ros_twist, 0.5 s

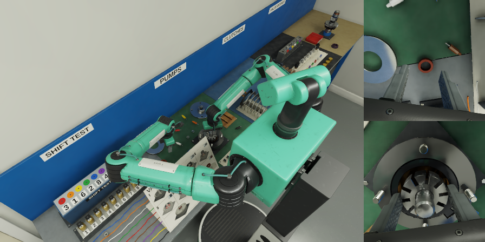R 462 -144 73, 0 0 -100, 56 83 0, 68. L 546 134 140, 0 0 -100, -94 34 0, 45. Base. Camera -68 572 1273, 47 -42 -77, -69 -73 -2

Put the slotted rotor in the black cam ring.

right_twist: {linear: {x: 0.000, y: -0.001, z: -0.017}, angular: {x: 0.00, y: 0.00, z: 0.00}}
right_gripper: {position: 0.057}
left_twist: {linear: {x: 0.000, y: 0.000, z: 0.000}, angular: {x: 0.00, y: 0.00, z: 0.00}}
left_gripper: {position: 0.045}
cmd_vel: {linear: {x: 0.000, y: 0.000}, angular: {z: 0.000}}
